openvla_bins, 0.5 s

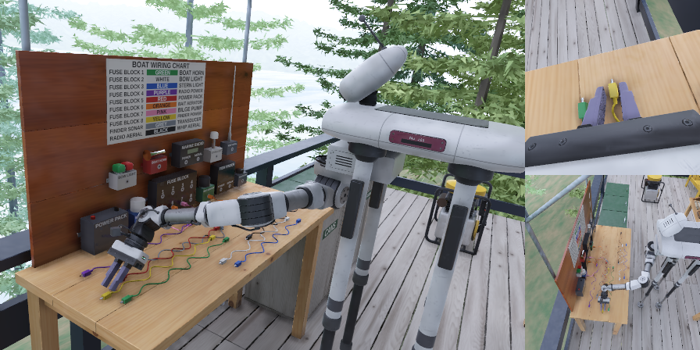R -443 318 1158, -43 82 -38, -86 -24 45, 22. Base. Camera 732, 11 -95 -30

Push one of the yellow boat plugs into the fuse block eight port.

124 143 129 128 126 127 51 128 128 128
